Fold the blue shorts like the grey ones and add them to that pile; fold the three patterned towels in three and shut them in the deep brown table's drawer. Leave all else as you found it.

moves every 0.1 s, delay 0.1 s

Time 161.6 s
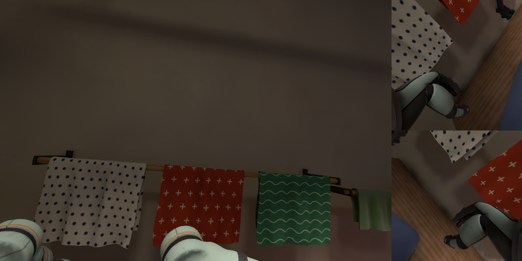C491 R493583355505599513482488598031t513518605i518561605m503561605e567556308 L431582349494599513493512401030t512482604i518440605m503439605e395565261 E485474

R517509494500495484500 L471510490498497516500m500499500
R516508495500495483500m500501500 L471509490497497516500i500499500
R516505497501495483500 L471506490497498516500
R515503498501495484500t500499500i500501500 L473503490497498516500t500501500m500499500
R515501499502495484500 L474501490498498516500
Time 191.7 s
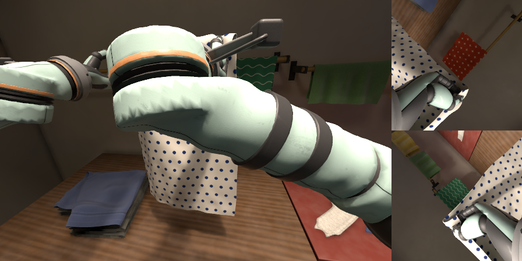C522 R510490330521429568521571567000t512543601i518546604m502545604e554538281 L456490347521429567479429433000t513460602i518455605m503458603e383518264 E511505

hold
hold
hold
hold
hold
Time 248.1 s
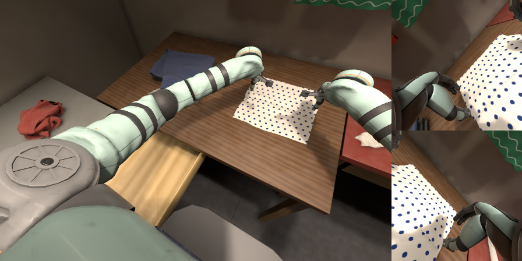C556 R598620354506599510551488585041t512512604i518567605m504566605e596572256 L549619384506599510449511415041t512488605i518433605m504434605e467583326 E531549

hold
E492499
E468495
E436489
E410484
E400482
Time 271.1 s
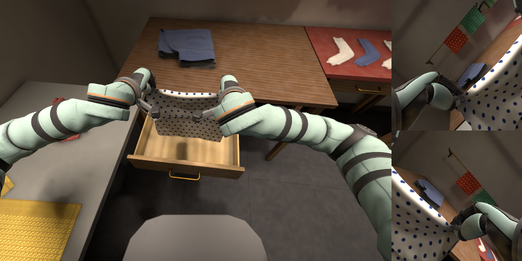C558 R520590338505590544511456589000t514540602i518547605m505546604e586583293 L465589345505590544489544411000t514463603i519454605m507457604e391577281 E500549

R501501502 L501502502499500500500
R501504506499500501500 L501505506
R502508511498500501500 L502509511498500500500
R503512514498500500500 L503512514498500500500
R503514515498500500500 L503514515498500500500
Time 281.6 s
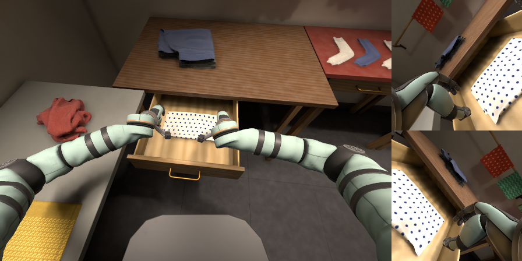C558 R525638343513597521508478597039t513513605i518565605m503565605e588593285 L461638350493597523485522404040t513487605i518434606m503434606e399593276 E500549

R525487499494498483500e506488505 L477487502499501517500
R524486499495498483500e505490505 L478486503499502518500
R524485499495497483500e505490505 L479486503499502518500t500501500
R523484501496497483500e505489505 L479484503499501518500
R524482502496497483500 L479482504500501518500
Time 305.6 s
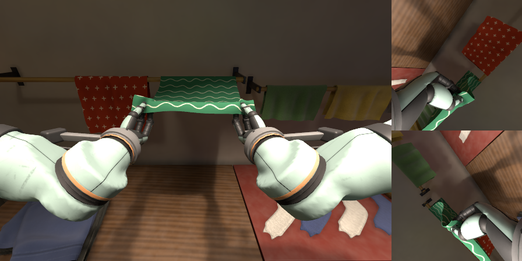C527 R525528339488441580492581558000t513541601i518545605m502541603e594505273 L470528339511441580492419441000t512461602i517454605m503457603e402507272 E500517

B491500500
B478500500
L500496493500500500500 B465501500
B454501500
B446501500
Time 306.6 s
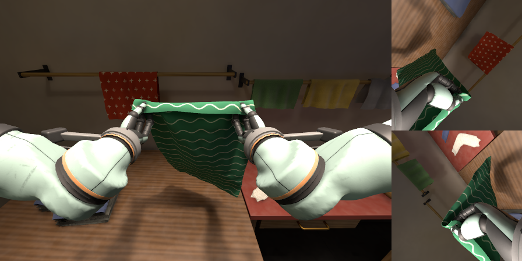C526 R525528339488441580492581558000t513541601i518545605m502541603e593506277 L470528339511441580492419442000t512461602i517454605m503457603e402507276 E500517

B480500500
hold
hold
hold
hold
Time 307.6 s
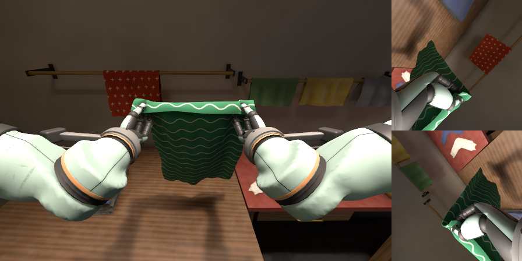C526 R525528339488441580492581558000t513541601i518545605m502541603e594505274 L470528339511441580492419442000t512461602i517454605m503457603e402507272 E500517

hold
E500502
E500517
E500544
E500571
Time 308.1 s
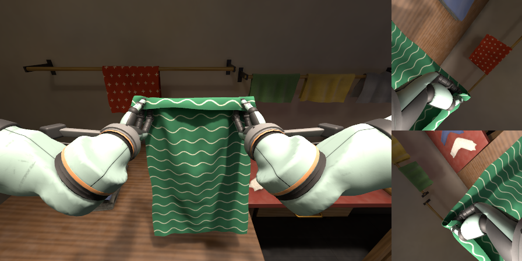C529 R525528339488441580492581558000t513541601i518545605m502541603e593505273 L470528339511441580492419442000t512461602i517454605m503457603e402506272 E500519

E500585
E500576
E500549
hold
hold
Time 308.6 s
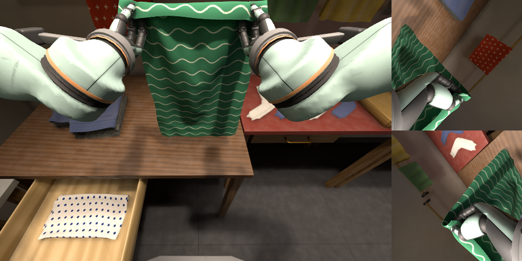C550 R525520343488441580492581558000t513541601i518545605m502541603e593497277 L470520343511441580492419442000t512461602i517454605m503457603e402498275 E500540

hold
hold
hold
hold
hold
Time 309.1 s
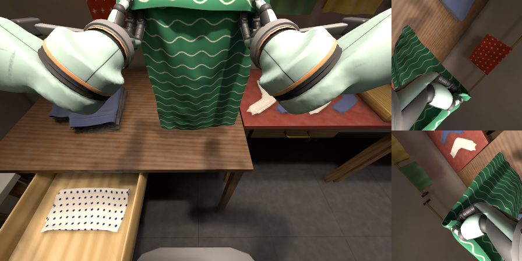C551 R525520343488441580492581558000t513541601i518545605m502541603e593497277 L470520343511441580492419442000t512461602i517454605m503457603e402498276 E500541

hold
hold
hold
hold
hold
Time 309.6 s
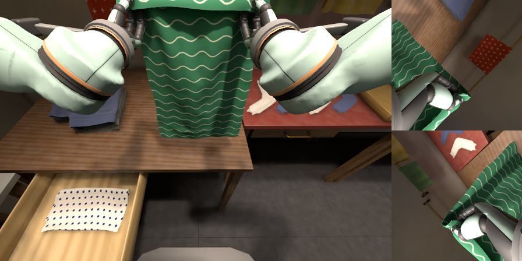C551 R525520343488441580492581558000t513541601i518545605m502541603e593497277 L470520343511441580492419442000t512461602i517454605m503457603e402498276 E500541

hold
hold
hold
hold
hold
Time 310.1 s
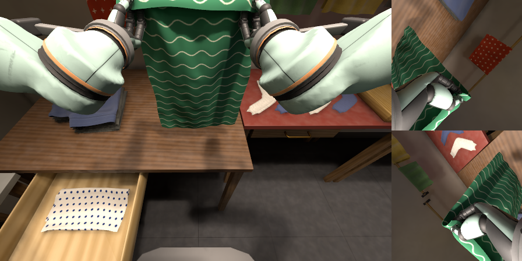C551 R525520343488441580492581558000t513541601i518545605m502541603e593497277 L470520343511441580492419442000t512461602i517454605m503457603e402498276 E500541

hold
hold
hold
hold
hold
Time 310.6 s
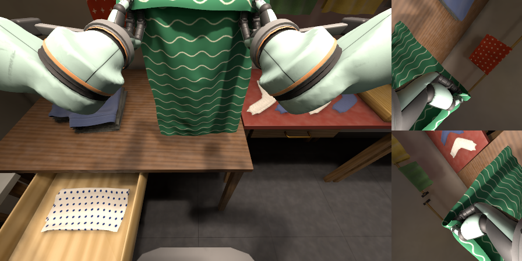C551 R525520343488441580492581558000t513541601i518545605m502541603e593497277 L470520343511441580492419442000t512461602i517454605m503457603e402498276 E500541

hold
hold
hold
hold
hold
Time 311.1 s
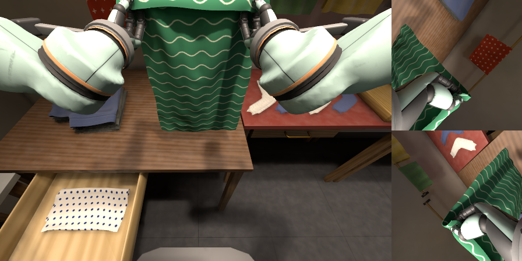C551 R525520343488441580492581558000t513541601i518545605m502541603e593497277 L470520343511441580492419442000t512461602i517454605m503457603e402498276 E500541

hold
hold
hold
hold
hold
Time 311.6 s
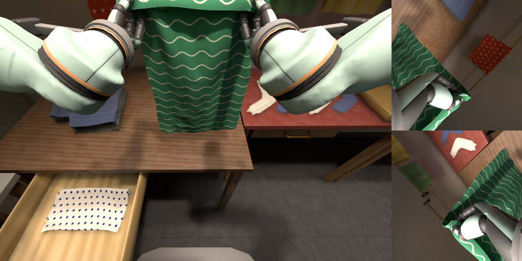C551 R525520343488441580492581558000t513541601i518545605m502541603e593497277 L470520343511441580492419442000t512461602i517454605m503457603e402498276 E500541

hold
hold
R500503499498501500500 L499503499498499500500
R500509501497502500500 L499509500497498500500
R500514505495502499500 L499515504495498501500
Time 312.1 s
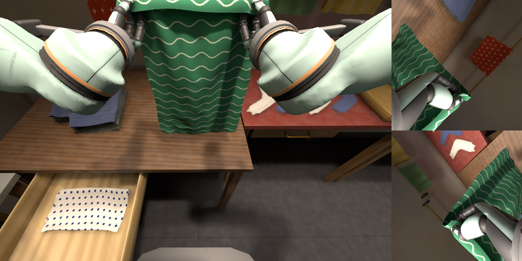C551 R525521343489443581492582557000t513541601i518545605m502541603e593497278 L469521343510443581492418443000t512461602i517454605m503457603e402498276 E500541

R500518509493502499500 L499519509493498501500
R500518514494501499500 L499517514494498501500
R500516518494500500500 L499515518494499501500
R500515518494500500500 L500516518494500501500
R500516517494500499500 L500516517495500501500
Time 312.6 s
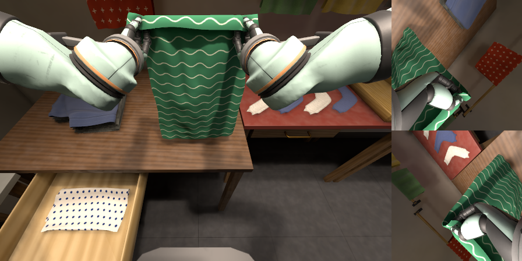C551 R525531350490451587494587548000t513541601i518545605m502541603e590500282 L469531350508451587495413452000t512461602i517454605m503457603e405501280 E500541

R501516517494500499500 L500516517494500500500
R501516516494500499500 L500516516494500500500
R500517516494500499500 L500516516494500501500
R500517516494500500500e493506508 L500517516494501501500e507505508
R500517516495500500500e493506508 L499517516494501500500
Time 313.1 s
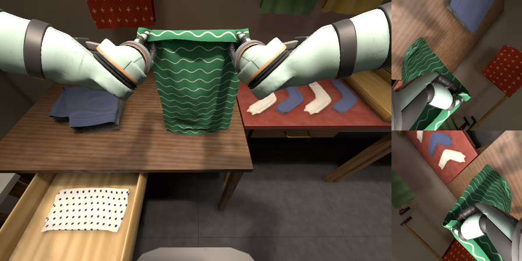C551 R525542361490463592496593537000t513541601i518545605m502541603e588504287 L469542361509462592497407462000t512461602i517454605m503457603e407505285 E500541

R500516516495500499500 L499517516495500500500
R500516516495500499500 L500517516495500501500t506471482
R501517516495499500500 L500517516495500501500m501509495
R501517516495499500500 L500517516495500501500
R500517516495500499500 L500516516495500500500
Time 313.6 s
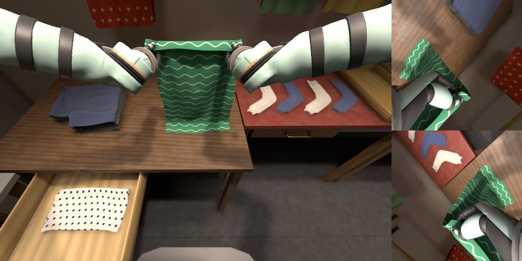C551 R525552371489471595496596528000t513541601i518545605m502541603e585508291 L469552371509471595497404472000t512461602i517454605m501457604e411508289 E500541

R500517516495500499500 L499517516495500500500i499523488
R500517516495500500500 L499517516496500501500
R500516516496500500500 L500517516496500501500
R501517516496500499500 L500516516495500500500t506471481
R501517516495500499500 L500516516495500500500
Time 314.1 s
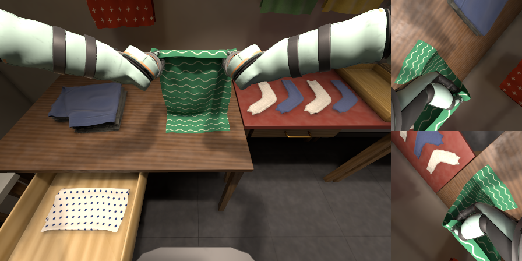C551 R525563381489480597498598520000t513541601i518545605m502541603e580513296 L469563381509480598498402480000t512460602i517454605m501457603e415514294 E500541

R500517516495500500500 L500516515495501501500i499523487
R500516516495500500500 L500517515495501501500m503509495
R500517515495500500500 L500517516496500500500
R500517516496500499500 L500517516496500500500
R501517516496500499500 L499517516495500501500
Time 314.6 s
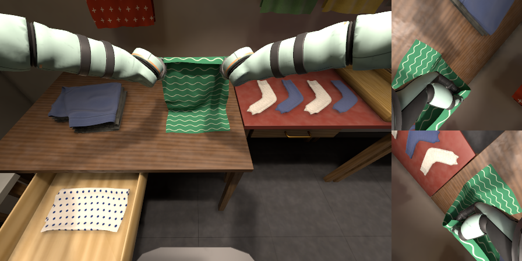C551 R525574391489489599499599511000t513542601i518545605m502541603e574519300 L469574391510489599499401489000t512460602i518454605m504457604e421520299 E500541

R501517516495500500500 L499517516495500501500
R500517515495500500500 L499517515495500500500
R500514513496500499500 L500514514496500500500
R500512511497500499500e483512505 L500512512497500501500
R500509508497500500500 L500509508497500501500
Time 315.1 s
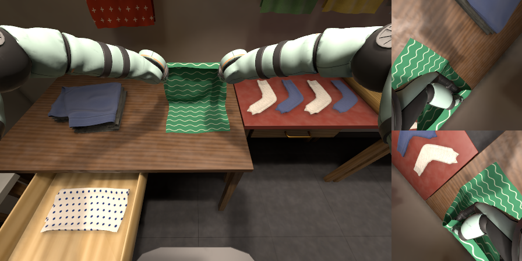C551 R525584400489497599500600503000t513542601i518545605m502541603e567527303 L469584400510498599500400498000t512460602i518454605m504457604e429526302 E500541

R501505505 L500505504
R501502501 L500502500
hold
hold
L499498498
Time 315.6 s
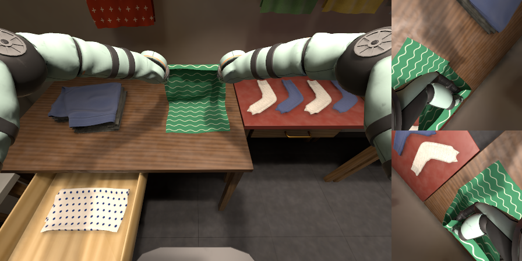C551 R525586403489499599500600501000t512542601i518545605m502541603e563529304 L469586402510500599500400500000t512460602i518454605m504457604e432529304 E500541

hold
R501499498
R501500498
hold
hold
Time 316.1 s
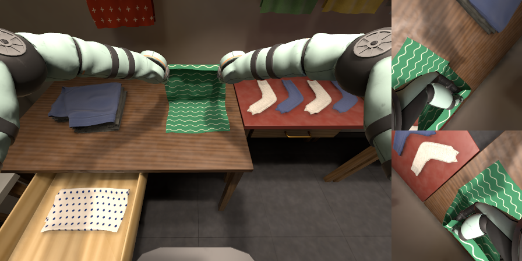C551 R525587403489499599500600500000t512542601i518545605m502541603e563530304 L469586402510500599500400500000t512460602i518454605m504457604e432529304 E500541

hold
hold
hold
hold
hold
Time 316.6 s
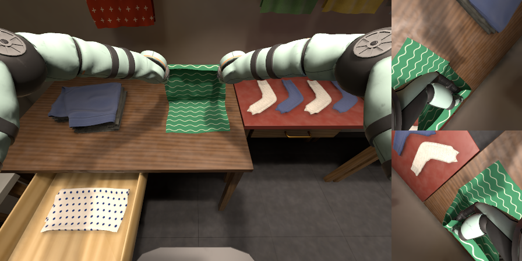C551 R525587403489499599500600501000t512542601i518545605m502541603e563530304 L469586402510500599500400500000t512460602i518454605m504457604e432529304 E500541

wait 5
R501498497
R501498496 L500499496 B501500500
R501498495 L500499495e503498499 B503500500
R501499494 L499499494e504498501 B505500500
R501499494499500500500 L500499494e499499499 B506500500
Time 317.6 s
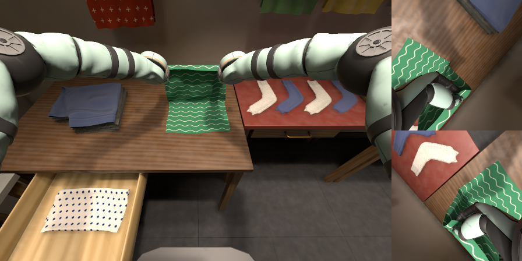C551 R525587402489499599500600501000t512542601i518545605m502541603e564529305 L469586402510500599500400500000t512460602i518454605m504457604e432528304 E500541

R500499493 L500499493 B506500500
R500498491 L499498491 B507500500
R500498488 L500497489 B509500500
R501498488 L500498488 B510500500
R501499489 L500499488 B511500500
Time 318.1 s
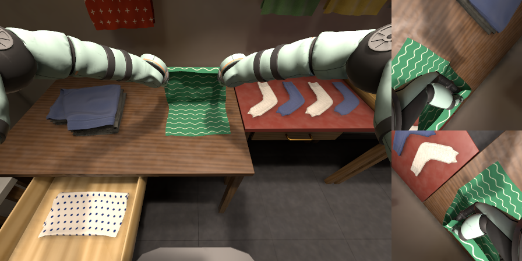C551 R525587398489500599500600500000t512542601i518545605m502541603e566527304 L469586398510500599500400500000t512460602i518454605m504457604e430527303 E500541

R500499488 L500499488 B512500500
R501499486 L499499487 B512500501
R501498485 L499499486 B513500501
R500498484 L500498484 B514500500
R501499485 L500498484 B515500500
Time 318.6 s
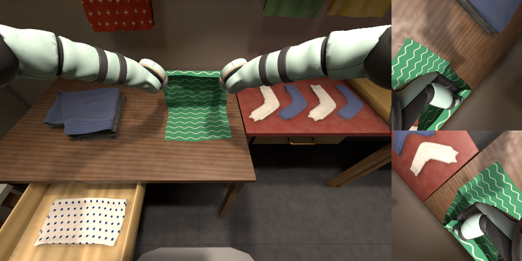C551 R525587391489500599500600500000t513542601i518545605m502541603e570525302 L469587391510500599500400500000t512460602i518454605m504457604e426524301 E500541

R501499485 L500499484 B515500500
R501498484 L500499484 B516500500
R500498482 L500498483 B516500500
R500499483 L500498483 B516500500
R501498483 L500498483 B517500501
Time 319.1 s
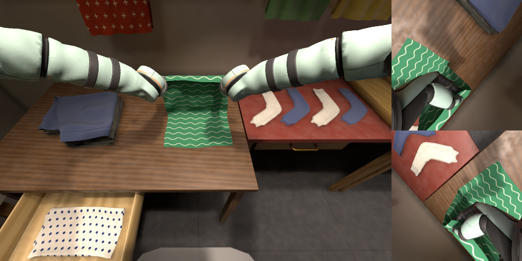C551 R525587383489500599500600500000t512542601i518545605m502541603e574522301 L469587383510500599500400500000t512460602i518454605m504457604e421522300 E500541

R501498483 L500499483 B517500501
R500499483 L500499483 B516500500
R500499483 L500498483 B516500500
R501498482 L500498483 B516500500
R501498483 L500498484 B516500500
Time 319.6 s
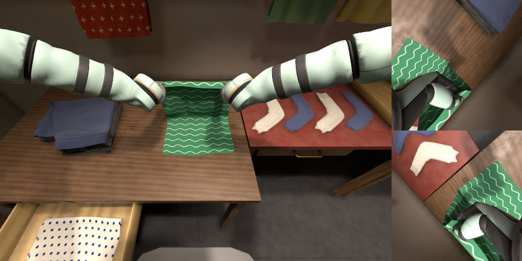C551 R525587374489500599500600500000t512542601i518545605m502541603e578521299 L469587374510500599500400500000t512460602i518454605m504457604e418520298 E500541

R500499484e500495498 L500498484 B516500500
R500499484e499497499 L500499484 B516499500
R500499485 L499499485 B515499501
R501499486 L500498486 B514500501
R501498486 L500498486 B513500500
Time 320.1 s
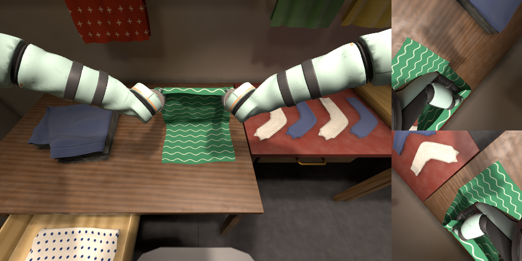C551 R525587366489500599500600500000t512542601i518545605m502541603e580519298 L469587365510500599500400500000t512460602i518454605m504457604e415519297 E500541

R500497486 L499498486 B512500500
R500498487 L500498487 B511500500
R500499488 L500498489 B511500500
R500499490 L500499490 B510500500
R500498491 L500499491 B509500500
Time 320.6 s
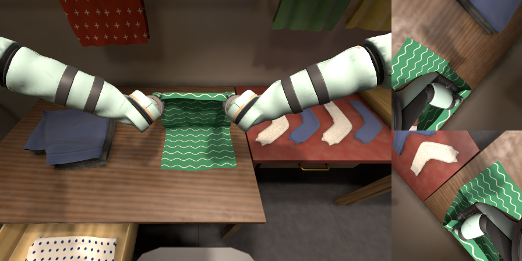C551 R525587359489500599500600500000t512542601i518545605m502541603e581518297 L469587359510500599500400500000t512460602i518454605m504457604e414518296 E500541

R501498492 L500499491 B508500500
R501498492 L500498493 B506500500
R500498493 L500498494 B505500500
R500498494 L499498494 B504500500
L499499496 B503500500
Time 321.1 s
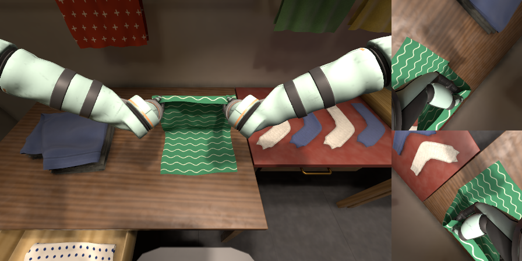C551 R525587355489500599500600500000t512542601i518545605m502541603e582517297 L470587355510500599500400500000t512460602i518454605m504457604e413518295 E500541

R500499498
hold
R501498498 L500498498
hold
hold
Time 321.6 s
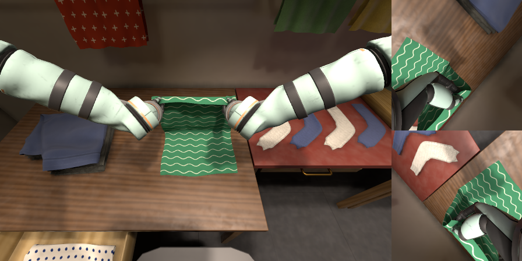C551 R525587354489500599500600500000t512542601i518545605m502541603e582517297 L469587354510500599500400500000t512460602i518454605m504457604e413518295 E500541

hold
hold
hold
hold
hold
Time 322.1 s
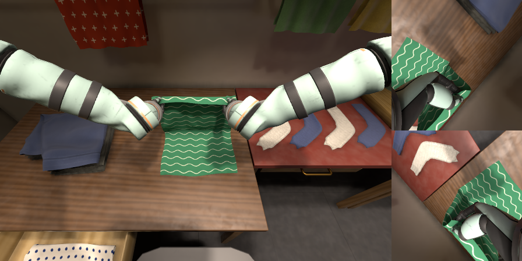C551 R526587355489500599500600500000t512542601i518545605m502541603e582517297 L469587355510500599500400500000t512460602i518454605m504457604e413518296 E500541

hold
hold
hold
hold
hold
